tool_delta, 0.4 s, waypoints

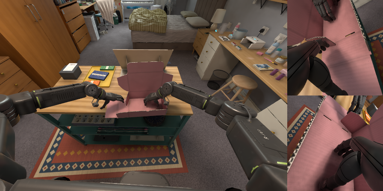R 55 585 418, 4 100 0, -97 3 23, 72, tips 13 -3 104, 18 81 105, 4 81 105, -11 82 103, -23 82 89. L -200 560 395, -9 99 -4, -88 -10 -46, 81, tips 13 31 89, 18 -110 89, 3 -111 91, -10 -111 88, -26 -105 70. Base. Camera 1401, 0 76 65, 100 0 0

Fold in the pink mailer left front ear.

R501499511504501500504t500500500i500500500m498509501r500501500l500500500 L556585508512502473500i500500500m500500500r500500500l500500499 B500500500
